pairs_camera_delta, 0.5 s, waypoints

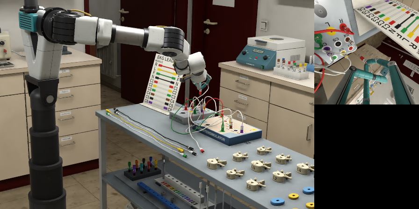R 219 -84 2476, 15 37 92, 15 -92 35, 33, tips 0 53 154, 7 3 198, -7 3 198. Base. Camera 763, 2 -96 -28

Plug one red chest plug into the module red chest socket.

position x=+0 y=+41 z=+12 rotation rx=+0.1 ry=+0.2 rz=+0.1 grip=-15 index index_x=-9 index_y=-2 index_z=-3 middle middle_x=+9 middle_y=-1 middle_z=-3 | base forward=+0 left=+0 turn_left=+0.0
